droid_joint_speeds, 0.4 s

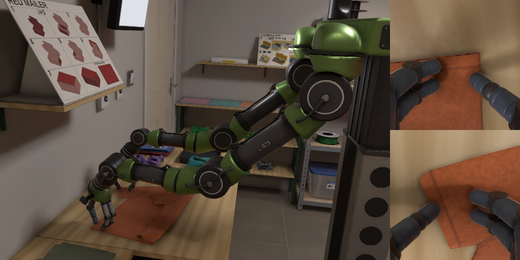R joints 2 40 51 9 -51 165, 767 -225 24, 0 0 -100, -99 -17 0, 31, tips 0 -25 146, 12 23 146, -12 23 147. L joints -11 39 52 11 -53 163, 745 73 22, 0 0 -100, 91 -41 0, 30, tips 0 24 146, 12 -23 147, -12 -23 147. Torso joints 582. Base. Camera 266 1129 678, 14 -95 -27, -99 -16 4

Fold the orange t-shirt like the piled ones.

[0.00, 0.00, -0.07, 0.01, 0.07, -0.01, 0.76, 0.000, 0.000, 0.000, 0.000, 0.000, 0.000, 0.000, 0.000, 0.000, -0.02, 0.02, -0.09, 0.00, 0.08, 0.01, 0.76, 0.000, 0.000, 0.000, 0.000, 0.000, 0.000, 0.000, 0.000, 0.000, 0.000, 0.000, 0.000, 0.000]
